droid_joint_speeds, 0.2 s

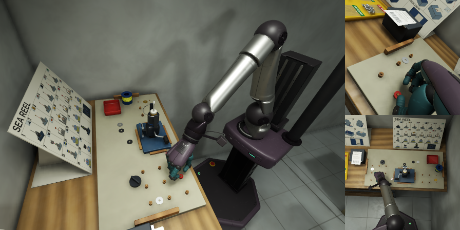R joints 38 17 33 116 19 16 -29, 522 -1 903, -1 12 -99, 99 11 0, 12, tips 17 28 106, 18 67 107, 6 43 74, -10 41 66, -22 39 59. Torso joints 576. Base. Camera 809 232 1484, -52 -57 -64, -79 61 9

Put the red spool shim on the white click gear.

[-0.04, -0.01, -0.04, 0.00, -0.02, 0.02, 0.04, 0.88, 0.000, 0.000, 0.000, 0.000, 0.000, 0.000, 0.000, 0.000, 0.000, 0.000, 0.000, 0.000, 0.000, 0.000, 0.000, 0.000, 0.000, 0.000, 0.00]
